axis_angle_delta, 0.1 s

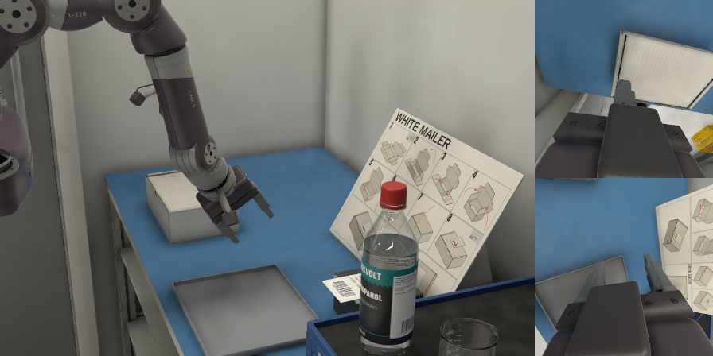R 524 -133 894, 53 30 -79, 84 -6 54, 70. L 483 266 918, 0 1 -100, 2 -100 -1, 0. Base. Camera 108 -1364 1494, 32 87 -37, 94 -35 -1

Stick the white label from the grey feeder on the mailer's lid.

right position: 1.7 -9.5 0.8; rotation: -0.29 -0.89 -0.34 13.2
left position: 0.0 0.0 0.0; gripper: 0.0
base: 0.0 0.0 0.0
